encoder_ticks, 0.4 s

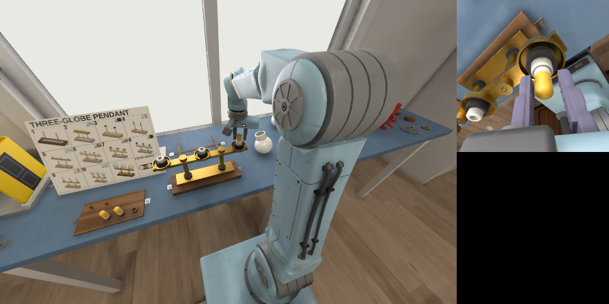R joints 1 7 -3 107 -22 78 3, 460 -23 1060, 1 0 -100, -48 -88 0, 26. Torso joints 436. Base. Camera 18 158 1429, 69 -23 -69, -32 -95 0
2056,2127,2017,3260,1798,2936,2083,26,436,0,0,2048

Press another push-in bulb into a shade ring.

2047,2113,2024,3216,1769,3010,2066,26,437,0,0,2048
